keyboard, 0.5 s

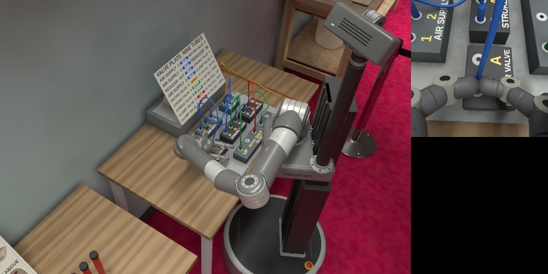R 34 1414 1239, 41 66 63, 84 0 -55, 0, tips 0 -13 159, 30 95 177, 0 7 161, -30 95 176. Base. Camera 2344, 0 74 67, 100 0 0

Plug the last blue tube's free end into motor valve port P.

> r6 s1 z3 thumb 0 -27 12 index 0 30 -19 middle 0 40 21 ring 0 23 -14
